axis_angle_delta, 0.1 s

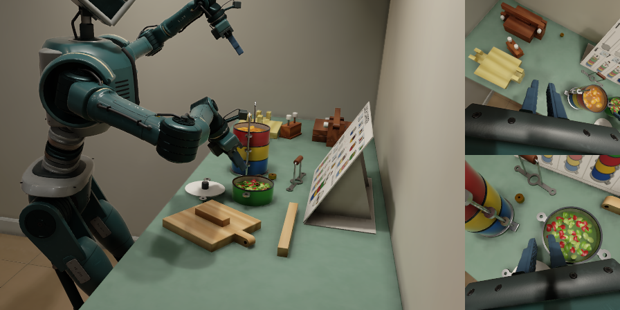R 461 -56 88, 52 25 -82, 43 -90 0, 21. L 475 378 359, 60 1 -80, 0 -100 -1, 16. Base. Camera 348 -1437 590, 6 94 -32, 100 -5 4

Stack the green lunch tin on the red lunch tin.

right position: 0.4 0.2 -0.6
left position: 0.0 0.0 0.0
base: 0.0 0.0 0.0
